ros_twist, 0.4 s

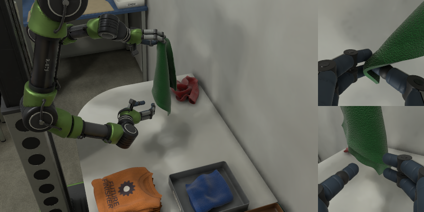R 355 -20 190, 79 58 -18, 59 -81 0, 33, tips 0 -26 146, 12 24 146, -12 24 146. L 453 80 437, 97 -17 -17, -4 59 -81, 0, tips 0 5 141, 12 -7 144, -12 -6 144. Base. Camera 61 -1103 1152, 23 72 -65, 95 -30 0

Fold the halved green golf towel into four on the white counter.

right_twist: {linear: {x: 0.000, y: 0.000, z: 0.000}, angular: {x: 0.00, y: 0.00, z: 0.00}}
right_gripper: {position: 0.033}
right_thumb: {thumb_x: 0.000, thumb_y: 0.000, thumb_z: 0.000}
right_index: {index_x: 0.000, index_y: 0.000, index_z: 0.000}
right_middle: {middle_x: 0.000, middle_y: 0.000, middle_z: 0.000}
left_twist: {linear: {x: -0.001, y: -0.001, z: -0.001}, angular: {x: 0.00, y: -0.01, z: -0.05}}
left_gripper: {position: 0.000}
left_thumb: {thumb_x: 0.000, thumb_y: 0.000, thumb_z: 0.000}
left_index: {index_x: 0.000, index_y: 0.000, index_z: 0.000}
left_middle: {middle_x: 0.000, middle_y: 0.000, middle_z: 0.000}
cmd_vel: {linear: {x: 0.000, y: 0.000}, angular: {z: 0.000}}
